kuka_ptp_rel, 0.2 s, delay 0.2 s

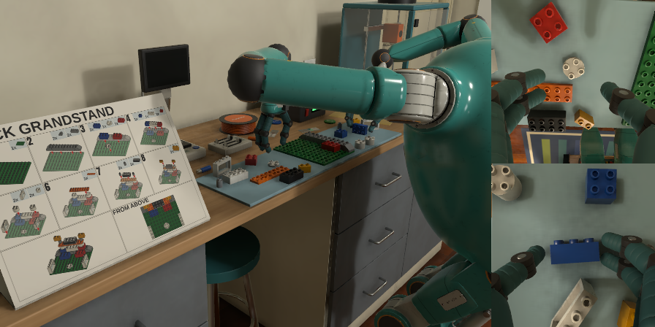R joints 115 93 -99 119 117 -52 34, 443 -222 37, 0 43 -90, 100 7 3, 58, tips 0 -38 145, 12 37 146, -12 37 146. L joints 106 77 -70 117 -83 88 -25, 462 211 77, 1 0 -100, 0 -100 0, 57, tips 0 38 146, 12 -36 147, -12 -37 147. Torso joints 375. Base. Camera -319 1129 494, 65 -67 -37, -72 -70 0

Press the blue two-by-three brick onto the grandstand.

R: PTP_REL {A1 4.02, A2 -9.96, A3 -1.62, A4 0.04, A5 -6.55, A6 -11.14, A7 12.71}
R: GRIP(58.6)
L: PTP_REL {A1 -0.04, A2 -0.07, A3 -0.03, A4 -0.06, A5 -0.04, A6 -0.01, A7 0.00}
L: GRIP(57.2)
